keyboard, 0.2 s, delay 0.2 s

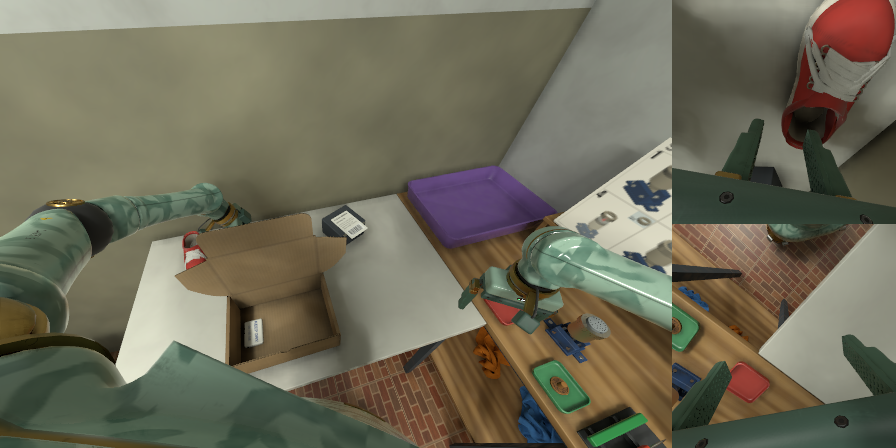R 335 503 206, 0 100 0, -94 0 33, 110. L -267 616 506, 39 91 13, -33 0 95, 40. Base. Camera 701, 0 74 68, 100 0 0

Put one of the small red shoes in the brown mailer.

L> d2 f3 w2
